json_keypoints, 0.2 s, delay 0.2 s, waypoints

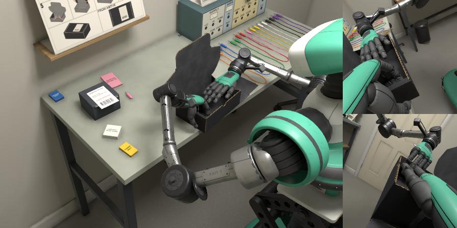R 467 -79 856, -21 46 -86, -5 88 48, 28, tips 51 105 74, 27 143 97, 5 154 102, -17 145 98, -40 123 85. L 442 85 891, -25 -10 -96, -6 99 -9, 39, tips 15 -20 124, 21 -74 125, 4 -74 125, -13 -75 122, -27 -76 109. Base. Camera -211 848 1862, 53 -50 -68, -69 -73 0
{"right": {"points": [491.6, -134.4, 959.7, 468.1, -100.6, 844.5, 465.8, -58.2, 867.4], "thumb": [51.5, 105.2, 73.8], "index": [26.9, 143.1, 97.0], "middle": [4.6, 153.7, 102.2], "ring": [-17.5, 144.6, 97.6], "little": [-39.8, 122.8, 84.6]}, "left": {"points": [472.4, 96.7, 1006.5, 440.4, 114.3, 888.5, 444.1, 55.6, 893.5], "thumb": [14.6, -20.1, 124.1], "index": [20.9, -73.8, 125.1], "middle": [3.8, -74.5, 125.3], "ring": [-12.6, -74.9, 121.9], "little": [-27.5, -76.1, 109.3]}, "base": [0.0, 0.0, 0.000]}

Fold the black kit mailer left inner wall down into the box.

{"right": {"points": [492.0, -135.8, 947.9, 466.3, -99.7, 833.7, 464.4, -57.3, 858.0], "thumb": [51.9, 104.3, 74.2], "index": [26.9, 143.0, 97.1], "middle": [4.1, 153.3, 101.6], "little": [-39.8, 123.1, 84.3]}, "left": {"points": [473.7, 97.3, 1005.5, 441.7, 114.4, 887.5, 445.4, 57.2, 892.3], "thumb": [14.7, -20.2, 124.2], "index": [20.9, -73.7, 124.9], "middle": [3.8, -71.5, 125.3], "ring": [-12.6, -73.9, 120.9], "little": [-27.4, -76.5, 108.7]}, "base": [0.2, -0.1, -0.001]}
